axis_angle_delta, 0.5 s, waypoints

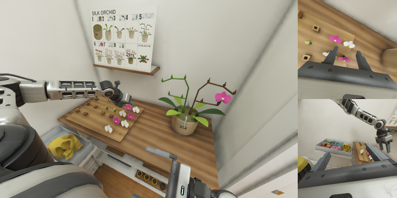R 201 125 179, -24 97 2, 89 21 42, 110. L 463 435 125, 58 1 -82, 28 -94 19, 56. Base. Head 33 35. Camera 113 49 520, 68 45 -57, 55 -83 0

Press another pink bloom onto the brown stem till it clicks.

right position: 0.0 0.0 0.0
left position: 0.9 5.0 -4.2; rotation: 0.27 -0.94 0.20 2.3
base: 0.0 0.0 0.0
